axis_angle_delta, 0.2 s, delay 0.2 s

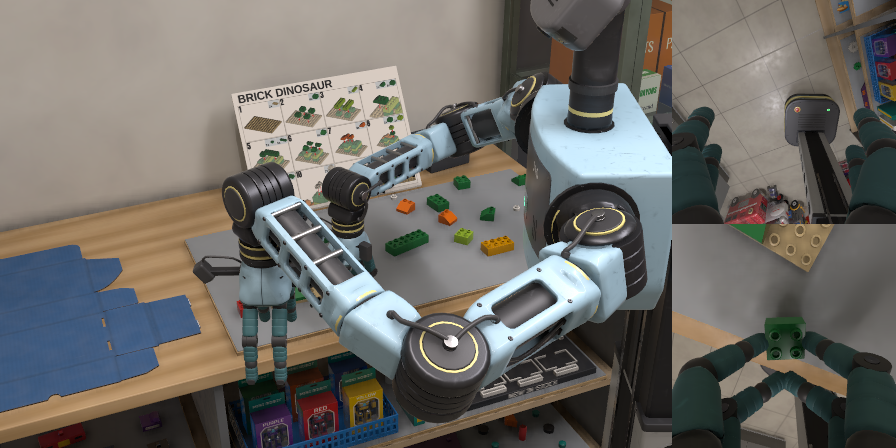R 413 -237 64, 0 0 -100, -66 -75 0, 24, tips 18 -19 129, 19 21 131, -19 5 126, -19 -4 125. L 489 229 297, 0 0 -100, 0 -100 0, 112, tips 19 66 131, 19 -66 131, -19 -66 131, -19 66 131. Base. Camera 322 1175 1012, 7 -87 -49, -100 -6 -4

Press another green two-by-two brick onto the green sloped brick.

right position: 9.6 -5.8 1.0; rotation: -0.03 0.08 -1.00 25.7; gripper: 0.9; thumb: 0.0 3.0 -1.6; index: 0.0 -4.7 -3.2; middle: 0.0 -2.8 -2.1; ring: 0.0 2.8 -2.1
left position: 0.0 0.0 0.0
base: 0.0 0.0 0.0
